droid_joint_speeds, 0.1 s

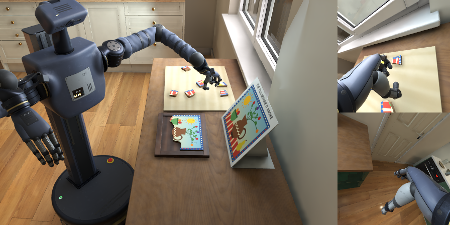R joints 108 78 -68 125 -91 95 -134, 420 -321 313, 0 0 -100, 100 0 0, 96, tips 15 -12 123, 21 106 124, 4 106 125, -13 107 122, -28 104 102. L joints 64 93 -72 106 52 -81 94, 425 594 76, 2 -1 -100, -28 -96 1, 27, tips 16 -18 107, 16 -76 108, 6 -43 74, -10 -40 66, -22 -39 60. Torso joints 593. Base. Camera 1071 -532 891, -51 60 -61, 77 64 -1

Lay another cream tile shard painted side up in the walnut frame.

[0.00, 0.00, 0.00, 0.00, 0.00, 0.00, 0.00, 0.00, 0.000, 0.000, 0.000, 0.000, 0.000, 0.000, 0.000, 0.000, 0.000, 0.000, 0.000, 0.000, 0.000, 0.000, 0.000, -0.01, -0.36, 0.11, -1.14, 0.08, -0.55, 0.51, 0.72, 0.000, 0.000, 0.000, 0.000, 0.000, 0.000, 0.000, 0.000, 0.000, 0.000, 0.000, 0.000, 0.000, 0.000, 0.000, 0.000, 0.000, 0.000, 0.00]
